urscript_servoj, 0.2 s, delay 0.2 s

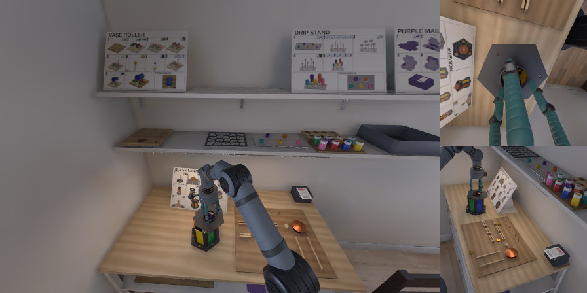R joints -1 -35 50 77 -17 62 55, 584 264 185, 0 0 -100, -60 -80 -1, 74. Torso joints 855. Base. Camera 32 174 918, 88 5 -47, 5 -100 0
servoj([-0.0111, -0.6092, 0.8670, 1.3458, -0.2919, 1.0801, 0.9685])
rq_move(107)
set_torso([0.855])
set_base([0.000, 0.000, 0.0000])

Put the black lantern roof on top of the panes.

servoj([-0.0332, -0.5996, 0.8798, 1.3207, -0.2958, 1.0995, 0.9740])
rq_move(135)
